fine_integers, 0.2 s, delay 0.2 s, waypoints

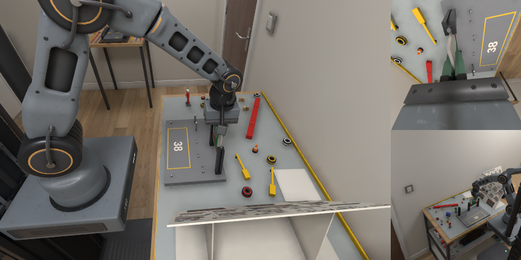R 467 122 174, 0 0 -100, -100 0 0, 3. Base. Camera 347 -345 609, 7 74 -67, 100 -9 1
46654,12168,17442,22204,-22201,-19,339,0,0,0

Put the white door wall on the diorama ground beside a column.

46612,12141,13170,22161,-22165,67,33,33,0,-9
